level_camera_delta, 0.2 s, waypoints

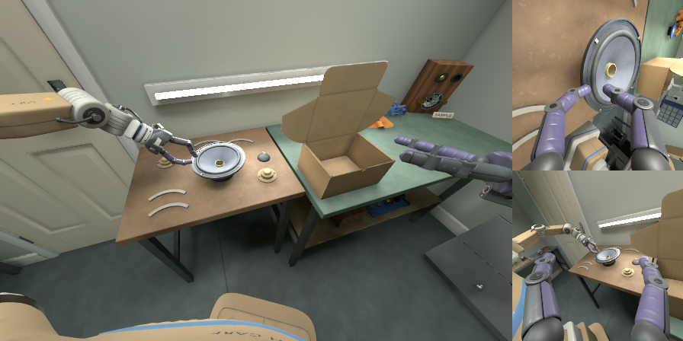R 241 168 216, -80 7 59, 58 36 74, 126, tips 0 -74 146, 0 74 147. L -236 410 469, 64 74 19, 71 -67 21, 17, tips 0 16 146, 0 -18 147. Base. Head 12 45. Camera 522, 0 71 70, 100 0 0

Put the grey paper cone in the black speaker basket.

R500500500500500500500 L491499497500500500502t500501500i500499500 B500500500
